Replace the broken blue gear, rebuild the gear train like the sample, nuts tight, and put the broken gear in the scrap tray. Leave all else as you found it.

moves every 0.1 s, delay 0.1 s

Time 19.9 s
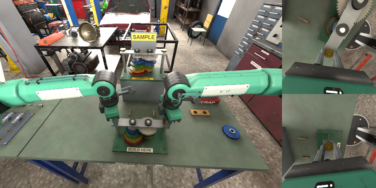C543 R527615322500600500521500402029e619553316 L469615326500600500527500404028e378564313

R500499499500447499500 L500499499500447500500
R500499499501445499500 L500499498500445500500e500500500
R500499499501444500500 L500499498500444500500
R500499499500445500500 L500499498500445500500
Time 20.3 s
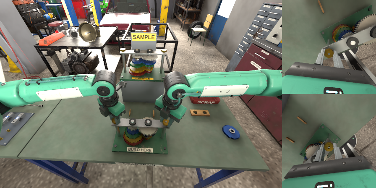C543 R527615322500600500581499442029e619554316 L469615326500600500584500446028e378565313

R500499500500445500500e500500500 L500498498500445500500e501499501
R500499500500444500500 L500498498500444500500
R499498500501445500500 L501498498500445500500
R499498500501445500500 L501498498500445500500
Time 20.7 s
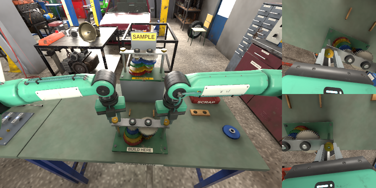C543 R527614322500600499598500521029e620554316 L469614326500600500596500527028e377564313

R499498499501445500500e499499501 L501498498500445500500e500500501
R499498499501444500500 L501498498500445500500
R499498499501444500500 L501498498500445500500
R499498499500445500500 L501498499500444500500e501499501
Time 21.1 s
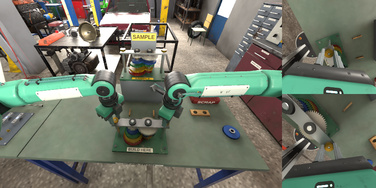C543 R527615322500600499550500587029e620555316 L469615326500600500545500589028e378565312

R499498499500445500500 L501498499500445500500
R498498499501445500500e498498501 L501498499500445500500
R498498499500445500500 L501497499500445499500
R499498498500444500500 L501497499500445499500
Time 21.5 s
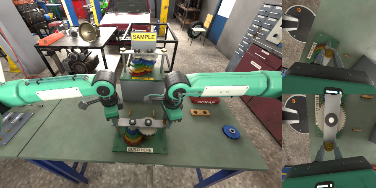C543 R527614322500600500469500595028e620555316 L469614325499600500464500593028e378565313

R499497498500444500500 L501497499500445500500
R499497498500444500500e499500501 L501497499500444500500e500498501
R499497498500445500500 L501497499501444500500
R499497498500445500500 L501497499501445500500
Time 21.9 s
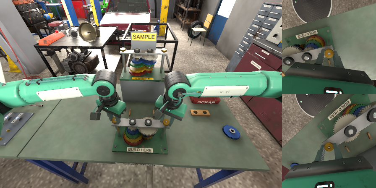C543 R527614322500600499409500541028e620556316 L469614325500600499407500536028e378565312

R499497498501444500500e500499500 L500497499501445500500
R499497498501445500500 L500497499501445500500
R499497498500445499500 L500497499501445500500e499497500
R500497498500444499500 L500496499500444500500
